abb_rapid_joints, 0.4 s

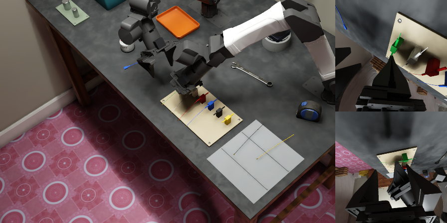R joints 17 24 83 61 56 -70, 440 -125 894, 1 58 -82, -100 1 0, 75. L joints 40 27 96 20 90 48, 421 -50 844, 45 -39 -80, -2 89 -45, 1. Camera 947 675 1933, -32 -50 -81, -77 63 -9
T_ROB_R: MoveAbsJ [16.5,24.3,82.8,61.1,56.4,-69.6], vmax, fine, tool0;
T_ROB_R: g_MoveTo 75.0;
T_ROB_L: MoveAbsJ [40.2,27.2,95.6,20.4,89.6,48.0], vmax, fine, tool0;
T_ROB_L: g_MoveTo 0.7;

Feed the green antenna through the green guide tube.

T_ROB_L: MoveAbsJ [40.2,27.2,95.7,20.4,89.7,48.3], vmax, fine, tool0;
T_ROB_L: g_MoveTo 7.3;
